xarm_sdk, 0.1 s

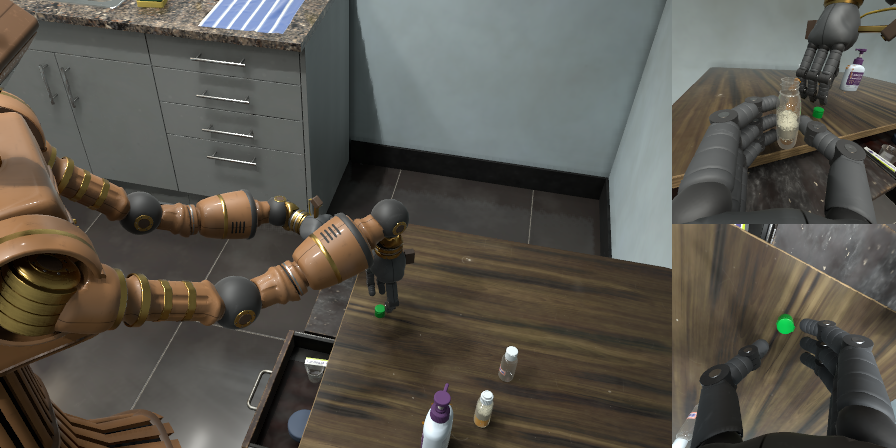R 710 -243 808, 0 0 -100, 29 96 0, 36, tips 0 -27 145, 23 26 147, 0 26 147, -23 26 146. L 727 -79 811, 40 -92 0, -91 -40 2, 19, tips 0 23 144, 23 -14 146, 0 -14 146, -23 -12 147. Camera 131 -1068 1931, 36 65 -67, 87 -49 -1
right.set_servo_cartesian([710.0, -243.2, 807.8, 180.0, 0.0, 162.9])
right.set_gripper_position(244)
right.move_thumb(0.0, -27.4, 145.0)
right.move_index(23.0, 26.5, 146.5)
right.move_middle(0.0, 26.4, 146.8)
right.move_ring(-23.0, 26.4, 146.5)
left.set_servo_cartesian([727.3, -79.3, 811.0, 98.4, -89.0, 15.4])
left.set_gripper_position(130)
left.move_thumb(0.0, 23.4, 144.3)
left.move_index(23.0, -14.0, 146.4)
left.move_middle(0.0, -13.6, 146.2)
left.move_ring(-23.0, -11.7, 146.6)

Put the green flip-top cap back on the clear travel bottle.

right.set_servo_cartesian([710.3, -242.0, 807.8, 180.0, 0.0, 163.0])
right.set_gripper_position(249)
right.move_thumb(0.0, -27.9, 145.1)
right.move_index(23.0, 26.8, 146.6)
right.move_middle(0.0, 26.8, 146.9)
right.move_ring(-23.0, 26.8, 146.6)
left.set_servo_cartesian([727.3, -78.0, 810.9, 98.5, -89.0, 15.3])
left.set_gripper_position(31)
left.move_thumb(0.0, -6.4, 130.3)
left.move_index(23.0, 3.9, 138.5)
left.move_middle(0.0, 3.6, 139.1)
left.move_ring(-23.0, 4.3, 139.6)
